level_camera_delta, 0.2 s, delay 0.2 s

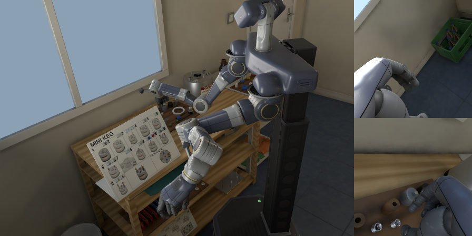R -182 907 1640, 1 100 4, 14 -4 99, 12, tips 15 28 124, 15 67 126, 6 44 74, -10 40 66, -21 40 59. L -66 721 621, 0 100 0, 93 0 37, 45, tips 15 -17 124, 24 -76 126, 7 -77 125, -10 -40 66, -21 -39 60. Base. Camera 979, -4 52 85, 100 8 0

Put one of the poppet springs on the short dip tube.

R500519500500500501499t500500500i500500500m500500499r500500500l499500500 L500500500500500500499t500500500i500500500r500500499l500500500 B500500500
